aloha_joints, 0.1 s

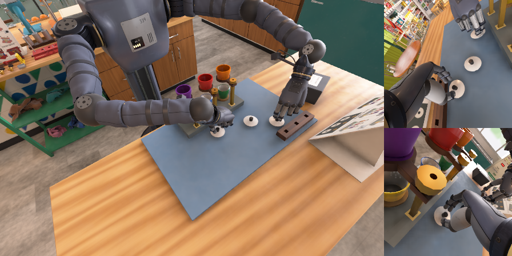R joints 74 17 -82 71 104 -64 -55, 548 33 43, 0 0 -100, -18 98 0, 24, tips 15 27 124, 24 67 125, 6 66 125, -10 40 66, -22 39 60. L joints 84 36 -95 50 126 -63 -67, 669 243 66, -1 0 -100, -34 94 0, 28, tips 15 -25 124, 24 -68 125, 6 -68 125, -10 -40 66, -21 -39 59. Torso joints 699. Base. Camera 860 -269 589, -54 32 -78, 61 78 -10
[1.470, 0.630, -1.650, 0.880, 2.192, -1.095, -1.164, 0.29, 0.015, -0.025, 0.124, 0.024, -0.068, 0.125, 0.006, -0.068, 0.125, -0.010, -0.040, 0.066, -0.021, -0.039, 0.059, 1.297, 0.299, -1.438, 1.237, 1.823, -1.115, -0.954, 0.25, 0.015, 0.027, 0.124, 0.024, 0.067, 0.125, 0.006, 0.066, 0.125, -0.010, 0.040, 0.066, -0.022, 0.039, 0.060, 0.699, 0.000, 0.000, 0.000]

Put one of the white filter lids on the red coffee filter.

[1.470, 0.630, -1.650, 0.880, 2.192, -1.095, -1.164, 0.29, 0.015, -0.025, 0.124, 0.024, -0.068, 0.125, 0.006, -0.068, 0.125, -0.010, -0.040, 0.066, -0.021, -0.039, 0.059, 1.291, 0.297, -1.439, 1.232, 1.820, -1.110, -0.958, 0.17, 0.015, 0.032, 0.124, 0.024, 0.062, 0.125, 0.006, 0.062, 0.125, -0.010, 0.041, 0.066, -0.021, 0.038, 0.060, 0.699, 0.000, 0.000, 0.000]
